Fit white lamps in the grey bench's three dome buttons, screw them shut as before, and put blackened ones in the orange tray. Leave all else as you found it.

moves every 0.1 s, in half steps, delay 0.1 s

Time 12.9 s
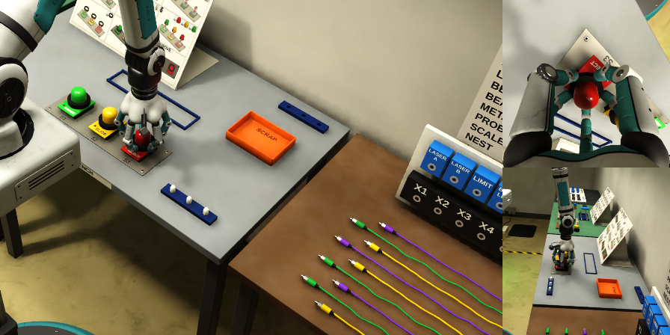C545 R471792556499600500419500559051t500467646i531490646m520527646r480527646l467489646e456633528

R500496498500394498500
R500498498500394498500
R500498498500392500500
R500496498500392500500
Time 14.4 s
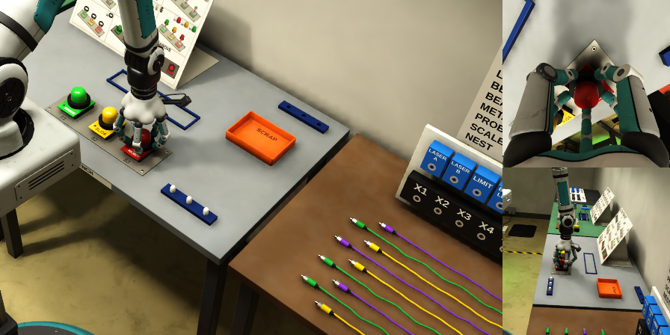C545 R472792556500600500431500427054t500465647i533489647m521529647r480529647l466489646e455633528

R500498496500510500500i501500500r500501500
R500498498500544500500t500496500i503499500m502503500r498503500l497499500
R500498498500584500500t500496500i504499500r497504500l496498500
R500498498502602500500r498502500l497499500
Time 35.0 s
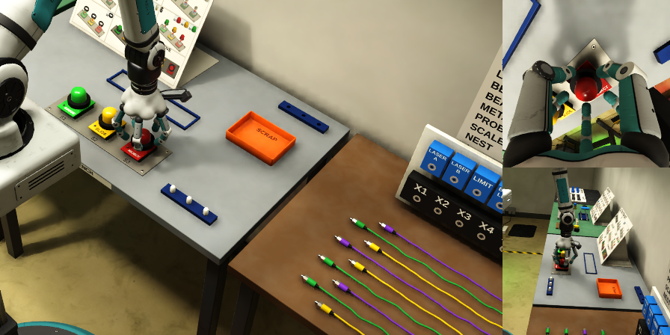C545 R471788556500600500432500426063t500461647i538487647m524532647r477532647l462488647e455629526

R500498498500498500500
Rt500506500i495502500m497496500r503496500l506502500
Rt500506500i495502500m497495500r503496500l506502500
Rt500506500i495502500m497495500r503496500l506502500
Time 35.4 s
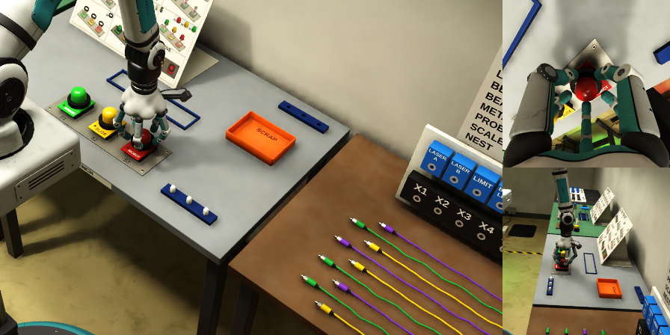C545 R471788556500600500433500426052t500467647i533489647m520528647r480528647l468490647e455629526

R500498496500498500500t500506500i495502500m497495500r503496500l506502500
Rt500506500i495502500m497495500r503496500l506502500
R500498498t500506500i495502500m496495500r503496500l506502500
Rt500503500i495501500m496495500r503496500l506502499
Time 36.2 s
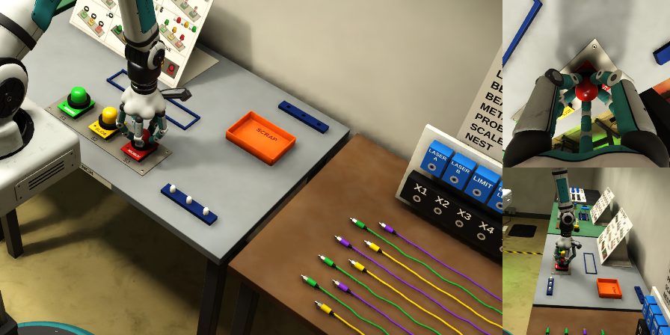C545 R471788556500600500434500425035t500475647i524492647m516521647r485521647l476493648e454629526

Rt500515493i482506490m487483490r511485491l522506489
R500498498500498500500l521506489
hold
R500496498
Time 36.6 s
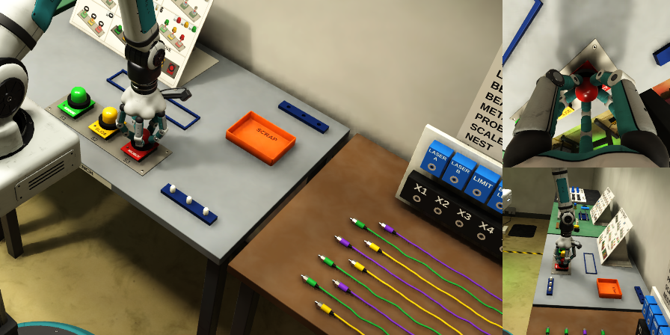C545 R471788556500600500435500424032t500477646i522493646m515520647r486520646l477493647e454629527

R500492496
R500490496
R500490498
R500492498
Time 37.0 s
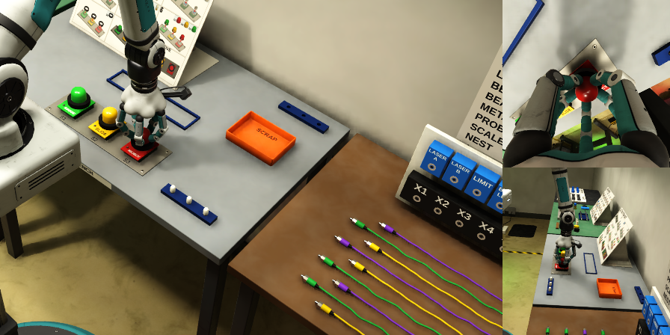C545 R471787556500600500435500424032t500477646i522493646m515520647r486520646l477494647e454628526

R500494498
R500492498
R502484498
R504464498500504500500
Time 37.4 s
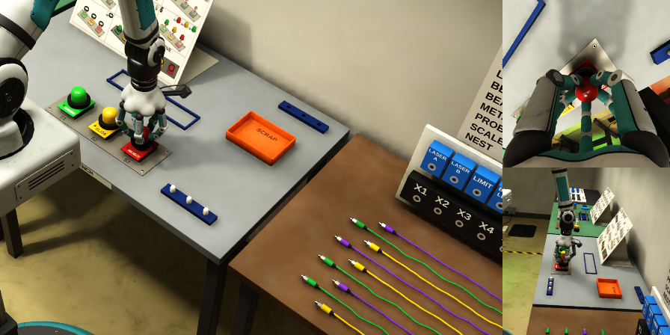C545 R471786556500600500435499424032t500477646i522493646m515520647r486520646l477494647e454627525

R512444502500506500500
R538446514500510500500
R568462526500512500500
R588482536500512500500
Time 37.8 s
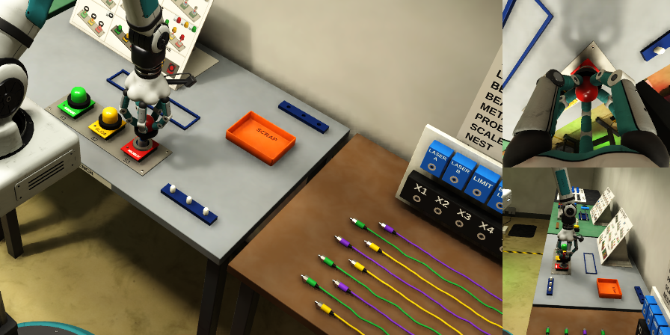C545 R477776559500600500431500428032t500477646i522493646m515520647r486520646l477494647e454622520

R592498538500512500500
R582522534500512500500
R564546524500512500500
R536566512
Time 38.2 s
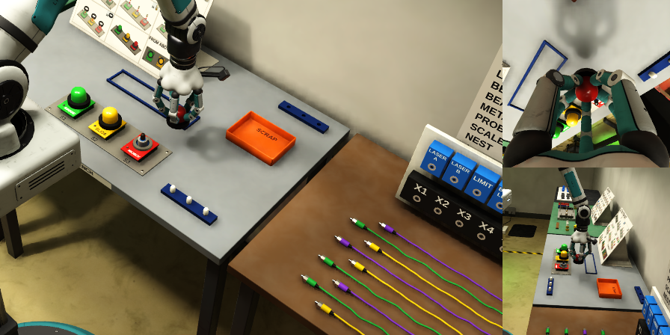C545 R495778567499600499424499435032t500477646i522493646m515520647r486520646l477494647e463632523

R512572502502502498500i483506491m488483490l521504489
R500562498
R498542498
R498522498
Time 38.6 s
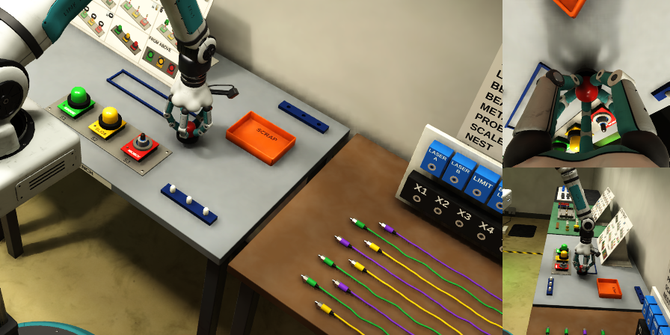C545 R498792568499600499423499436032t500477646i522493646m515520647r486520646l478493647e467643527

hold
hold
hold
Rt500510496i487505494m491487493r508489494l516504493
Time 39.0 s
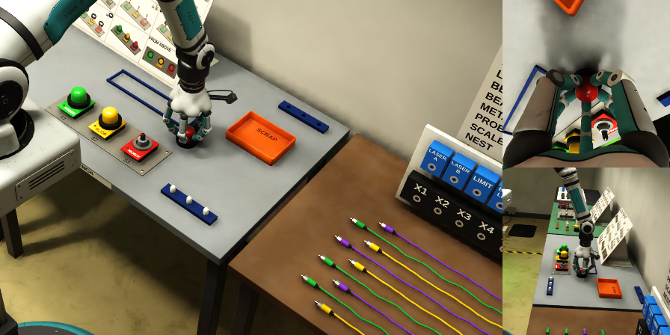C545 R498794568500600500423500436032t500477646i522493646m515520647r486520646l478493647e467643527

R500498496500502500500t500504499i495502498m497495498r503496498l506501498
Rt500500499i501500500m500501500r500501500l499500500
Rt500500499r500501500
Rt500500499m500501500r500501500
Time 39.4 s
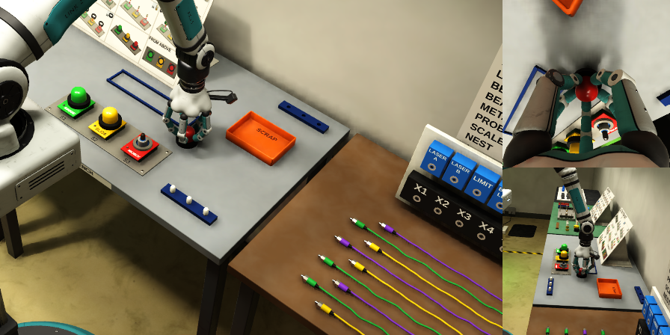C545 R498794568500600500422500437035t500476647i524492647m516522647r485521646l476493648e467643527

R500500498500502500500t500499500i501500500l500500499
Rt500497500i503499500m502502500r498502500l498499500
R500494498t500494500i505498500m503504500r497504500l494498500
R500472498t500496500m502503499l495498499
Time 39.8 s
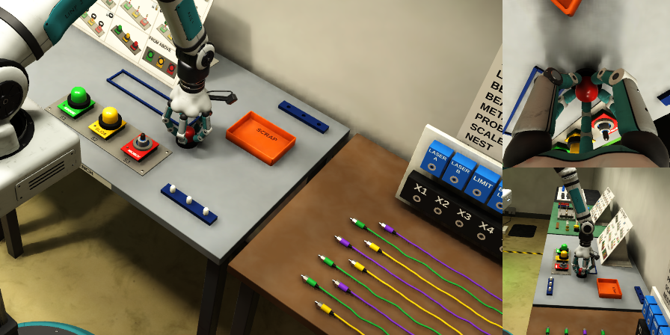C545 R498794568500600500422500437041t500472647i527491647m517524647r483523646l473492647e467643527

R496450496i502499500m501501499r499502500l498499499
R480436490r500499500
R460436480r500499500
R438458470500498500500
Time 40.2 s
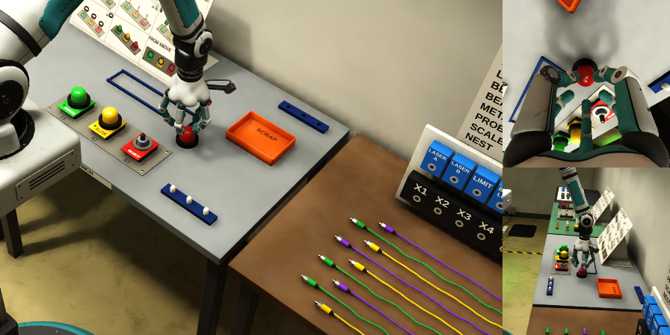C545 R494782566500600500422500438044t500470647i529491647m518525646r482524646l471491646e462632523

R424486464
R420498464
R428498466
R440498470
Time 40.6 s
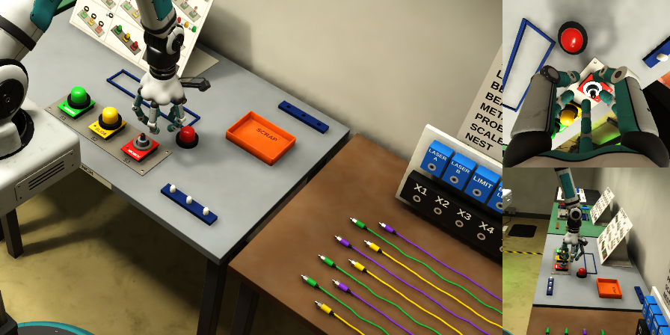C545 R479780560500600500422500437044t500470647i529491647m518525646r482524646l471491646e456626523

R454500476
R476498486
R492498494
hold
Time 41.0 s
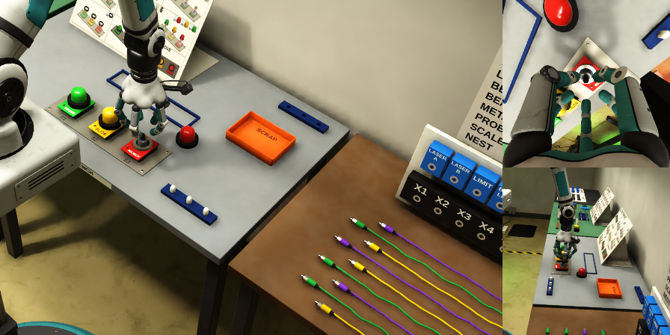C545 R471780556500600500422500437044t500470647i529491647m518525646r482524646l471491646e452623522

hold
R502510498500498500500t500504500i497501500m498498500r502498500l503500500
R500522498t500505500i495502500m498497500r503497500l504501500
R500528498t500505500m498497500r503496500l504501500
R500528498t500505500i495502500m498497500r503496500l504501500
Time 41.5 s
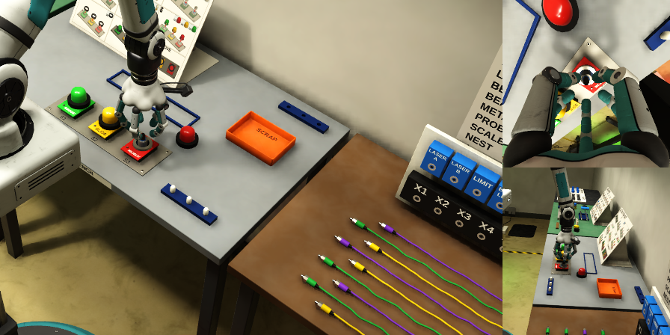C545 R471783556500600499423500436038t500474647i526492647m517523646r484522646l474492646e453626525

R500524496t500505500i495502500m497497500r503496500l504501500
R500516498t500505500i495501500m497497500r503496500l504501500
R500508496t500505500i495501500m497496500r503496500l504502500
Rt500505500i495502500m498496500r503496500l504502500
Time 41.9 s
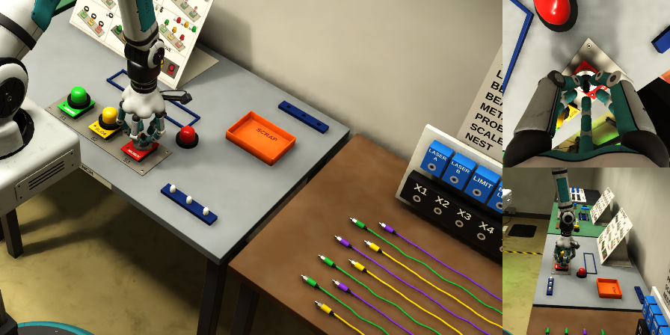C545 R471788556500600499423500436028t500480647i521493647m514520646r487518647l478493647e454629527

Rt500505500i495502500m498496500r503496500l505502500
Rt500505500i495502500m497496500r503496500l505501500
R500498498500498500500t500505500i494502500m497496500r503496500l505501500
Rt500506500i494502500m497496500r503495500l505501500
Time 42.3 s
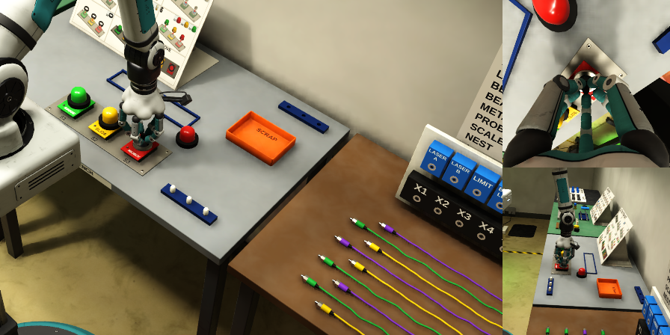C545 R471788556500600500423500436015t500487647i515495647m511515647r491513647l484495647e454630527

Rt500506500i494502500m497496500r503495500l505502500
Rt500500499i498500499m497496500r501499499l505502500
R500500496500498500500m497496500l506502500
R502496498m500500499l507502499
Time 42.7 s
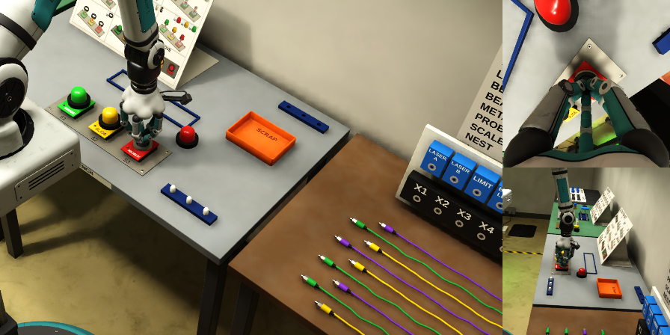C545 R471788556500600499424500435010t500489648i512496648m509512647r492511648l487496648e454629527

R508470500t500506498i493503497m497496497r504495497l505502497
R520448500t500510496i488504494m494492494r507490495l509503493
R552452504502504500500i488504493l510503492
R584472512500506500500m494491494r507490494
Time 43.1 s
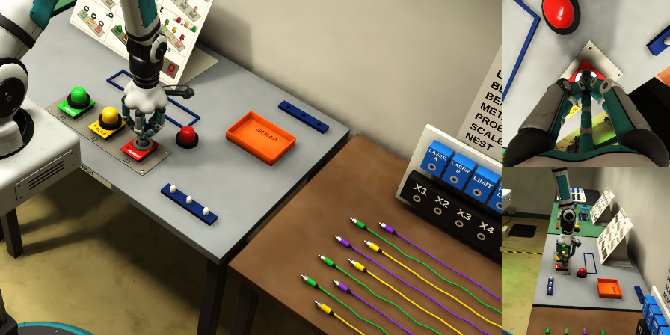C545 R475781557500600500424500435008t500490647i511497647m508511647r492511647l489497647e455624522

R602488516500508502500t500508496i488504493m493491494r508489493
R604496516500508500500
R602498514500508500500
R602498516500510500500t500509495i487504493m492490493r508489492l511503494
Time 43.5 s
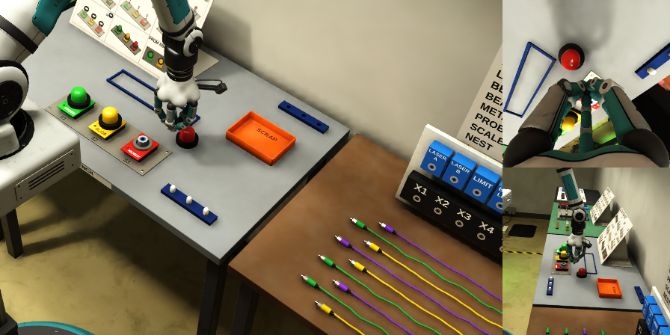C545 R496779561500600500420499439008t500490647i511497647m508511647r492511647l489497647e465630520

R604498516500510498500
R604498514500508498500i487504492r509488492
R602498514500508498500t500510494i486505491m492489492r509488491
R602498516502510498500l511504493
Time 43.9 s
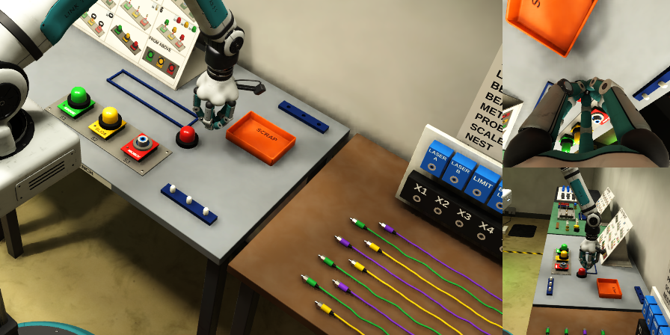C545 R519779565499600499416499445008t500490647i510497647m508511647r492510647l489497647e474640518

R602498516502510500500r510487491
R602498516500510500500
R598502514500510498500
R588508512500508498500
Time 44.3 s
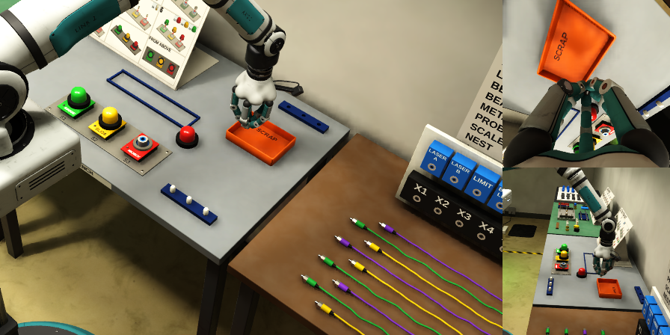C545 R541779569499600499412499452007t500491647i510497647m508511647r492511647l489497647e482654517

R562524508500508498500
R534534504502506498500l510504494
R512524502502504498500
hold
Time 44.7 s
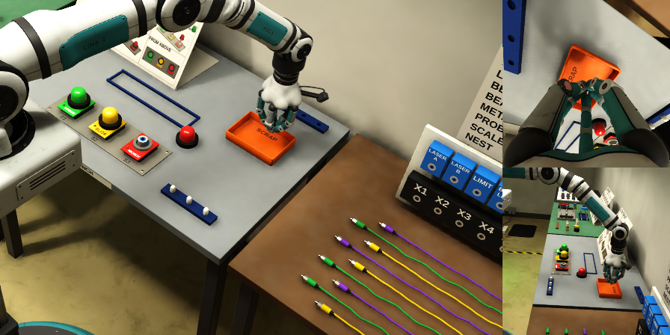C545 R553785571499600500410499456007t500491647i510497647m508511647r492511647l489497647e486668517

hold
hold
hold
Ri486505491m491490493r510487490l509503495
hold
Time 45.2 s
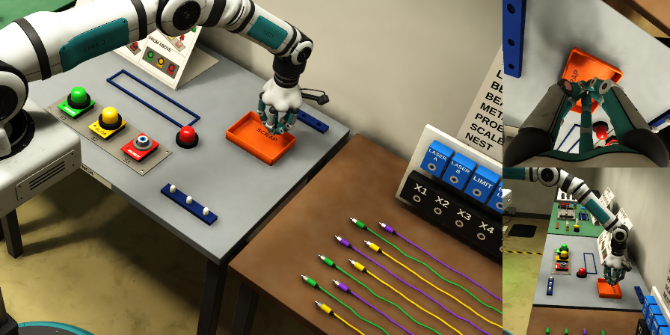C545 R553785571500600500410500457008t500491647i510497647m508511647r492511647l489497647e486667517

hold
hold
R498520500
R498542500
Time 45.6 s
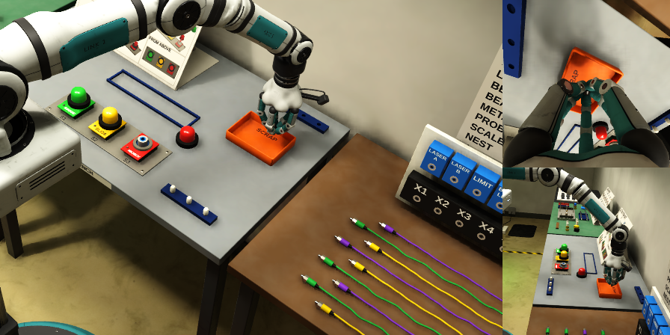C545 R553785571500600500410500457008t500491647i510497647m507511647r492511647l489497647e486669517

R498548498
R500536498
R498518496
R498504496
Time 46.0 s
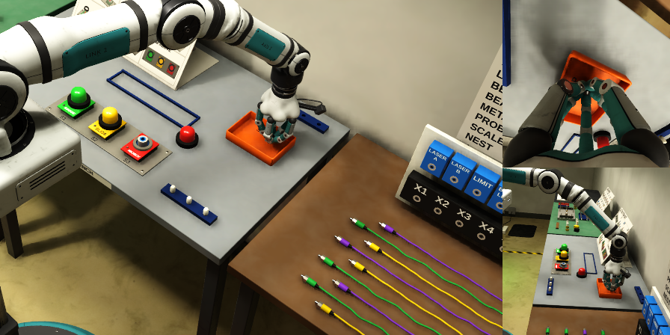C545 R553794571500600500410500457008t500491647i510497647m507511647r492511647l489497647e486676518

Rt499511494r511486490
hold
Rt499508496i489504494m494492495r509489493l507503496
Rt500503499i496501498m498497498r503496498l502501499
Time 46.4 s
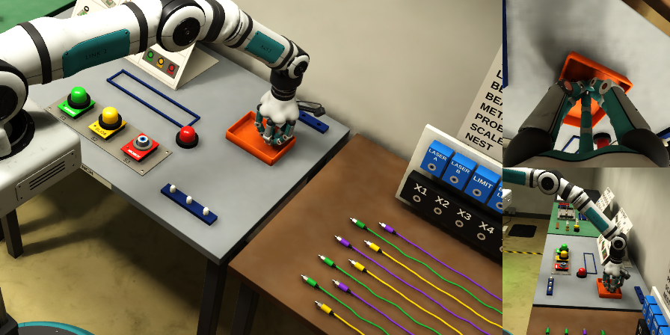C545 R553795571500600500410500457007t500491647i510497647m507511647r492511647l489497647e486676518

Rt500499500i501500500m500501500r500500499l499500500
R498500498500502500500r500500499
Rt500499499m500500499r500500499
Ri501500500m500501500r500501500l499500500
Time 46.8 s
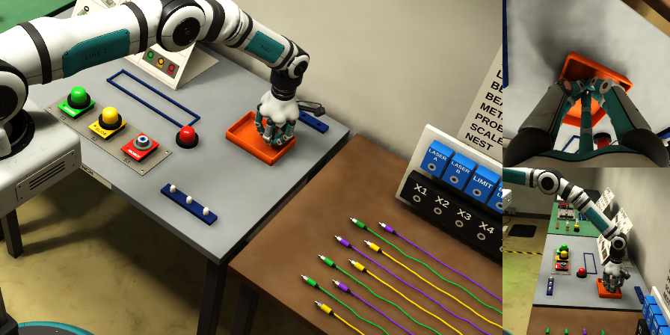C545 R553795571500600500410500457011t500489647i512497648m508512647r491512647l488497647e486676518

Rt500497500i503499500m502503500r498502500l497499500
R500498498t500492500i507497499m504506500r496506500l493497499
R500496498500502500500t500490500i509497499m506507500r495507500l491497500
R500492498t500489500i510496500m506508500r494508500l490496500
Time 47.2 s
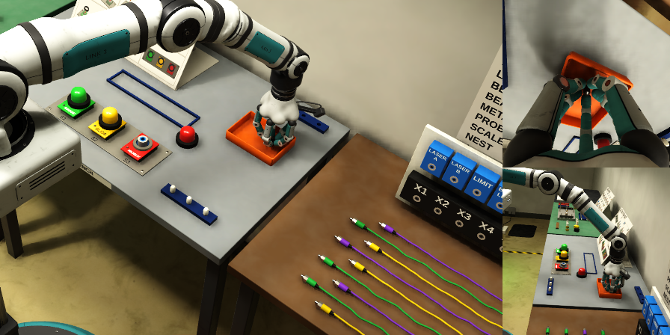C545 R553795571500600500409500458020t500483647i516495647m511516647r489515647l483495646e486677518

R498484498t500492500i509497500m505506500r495507500l492497500
R494460496r498503500
R486440490i503499500m501501500l498499500
R464450470500502500500
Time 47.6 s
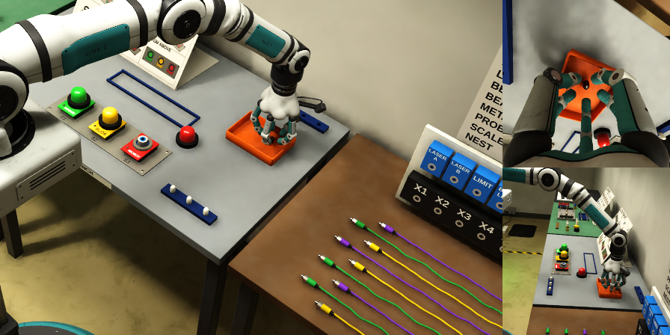C545 R552788570500600500409500458038t500474647i526492647m516523647r484522647l474492646e486667517

R442472452500506500500
R428486440500508500500
R420494434500510500500
R414500430500512502500
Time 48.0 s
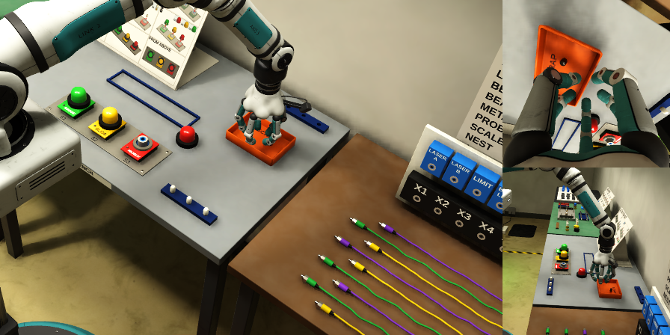C545 R540784560501600500407501462038t500473647i526492647m516522647r484522647l475492646e483652515

R414502430500512502500
R414502430498512502500
R414502430498512502500
R414500430500512500500
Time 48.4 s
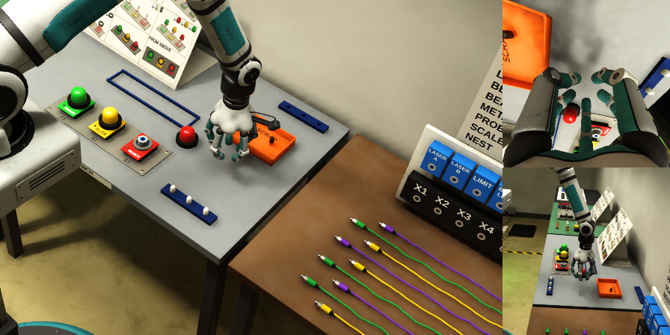C545 R519785543500600500404500472038t500473647i526492647m516522647r484522647l475492646e478635510

R414500430500514500500
R416502432500514502500
R420502434498512502500
R430502442498512500500
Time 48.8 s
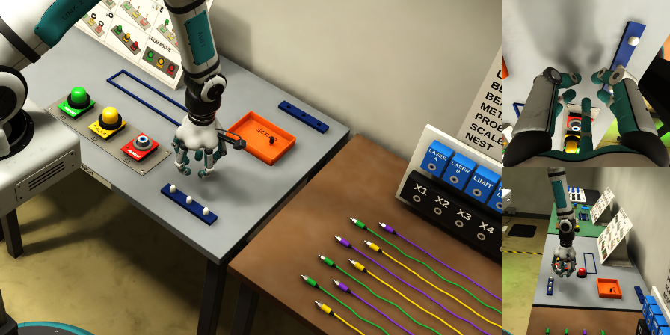C545 R503785530500600500402500481038t500473647i526492647m516522647r484522647l475492646e475628508

R444500456500512500500
R466500472500508502500
R486500486
hold
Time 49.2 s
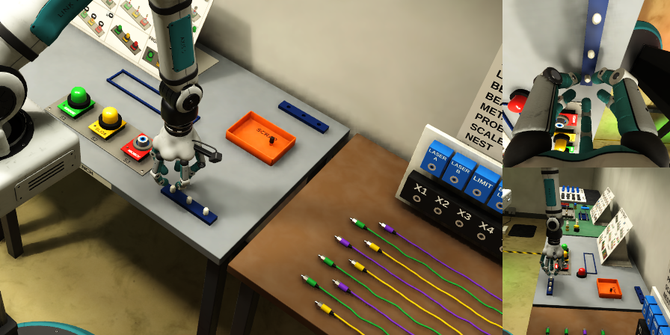C545 R493786522500600500401500488038t500473647i526492647m516522647r484522647l475492646e473624506

R498498498500500500500
hold
R500498498
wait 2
R500500498t500501500
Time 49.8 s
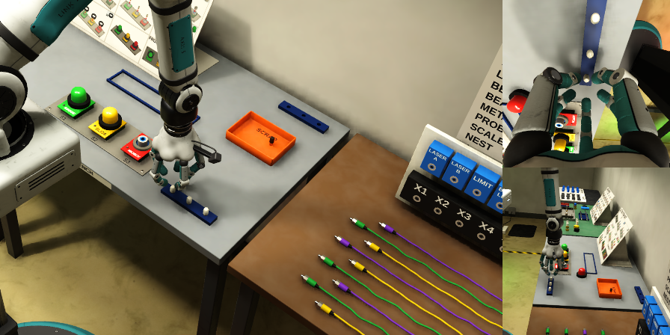C545 R493786522500600500401500488038t500473647i526492647m516522647r484522647l475492646e473624506

R498512498t500504500i496501500m498497500r503497500l503501500
R498526498t500505500i495502500m497496500r503496500l504502500
R498532498t500505500m497496500r503495500l505502500
R500532498t500505500i495502500m497496500r503495500l505502500
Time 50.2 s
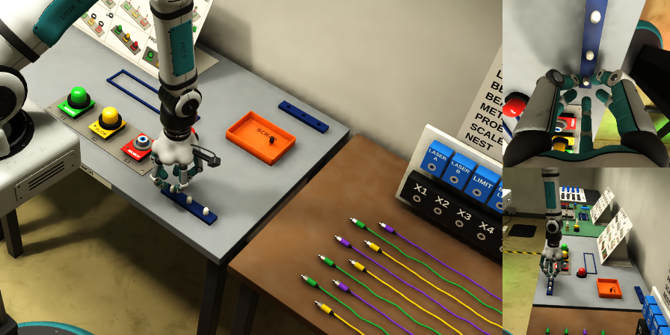C545 R493790522500600500401500488029t500478647i522493647m514519647r487518647l478493647e475628508

R498526498t500505500i495502500m497496500r503495500l505501500
R498520498t500506500i495501500m497495500r504495500l505501500
R500510498t500506500i495502500m497495500r504495500l505502500
R500502498t500506500i495502500m497495500r504495500l505502500
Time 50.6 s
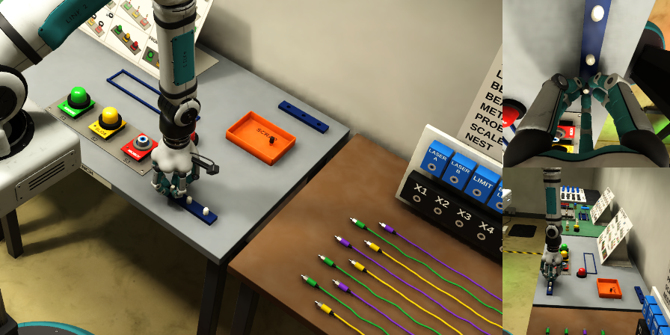C545 R493795522500600500401500488016t500485647i516495647m510514647r491513647l484495647e477633509

Rt500506500i494502500m496495500r504495500l505502500
Rt500506499i494502499m496495499r504494499l506502499
R500498498500498500500t500501499i494502499m496495499r501499498l506502499
Ri498500499m499499499r501499498l506502500
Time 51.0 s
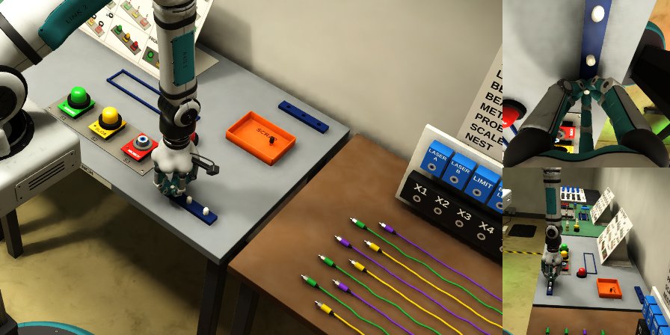C545 R493795522500600500401500487009t500488648i512496648m508511648r492511648l488496647e477632509

Rt500508496i492502495m495493495r507491494l507502496
Rt500516492i482506488m488484488r513481488l517505488
R498500498500498500500t500522486i472509479m483476479r518474479l526509478
R498494498t500523485i471509477m481474477r519473476l528509477
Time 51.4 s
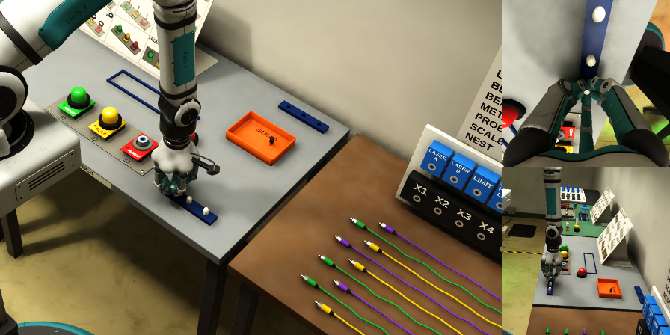C545 R493795522500600500401500487006t500490647i511497647m507510647r493509648l490497647e477633509

R498472498m482475477
R498448500
R494428506i472509478
R488422518500502500500
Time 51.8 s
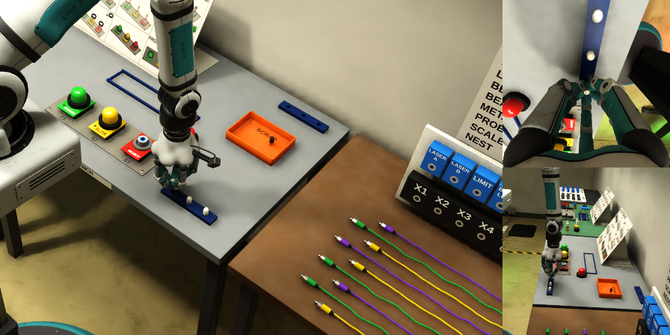C545 R492785522500600500401500486006t500490647i511497647m507509647r494509648l490497646e472624506

R472442544
R458472568
R452492578
R452498580500502500500
